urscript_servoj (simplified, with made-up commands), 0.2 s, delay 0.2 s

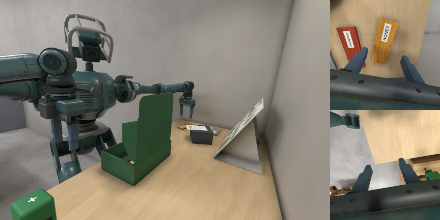R joints 106 52 -90 101 -76 102 -53, 445 -248 167, -3 -1 -100, 97 24 -3, 60. L joints 122 99 -111 103 -93 102 -89, 324 536 91, 0 1 -100, -100 6 0, 74. Torso joints 284. Base. Camera 897 -364 360, -64 74 -22, 75 66 6
right: servoj([1.8561, 0.9064, -1.5747, 1.7630, -1.3329, 1.7771, -0.9327])
right: rq_move(116)
left: servoj([2.1365, 1.7236, -1.9352, 1.7928, -1.6161, 1.7811, -1.5484])
left: rq_move(83)
set_torso([0.284])
set_base([0.000, 0.000, 0.0000])

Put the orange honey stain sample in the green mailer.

left: servoj([2.0090, 1.7188, -2.0408, 1.7713, -1.6461, 1.5524, -1.5829])
set_base([0.000, 0.000, -0.0001])
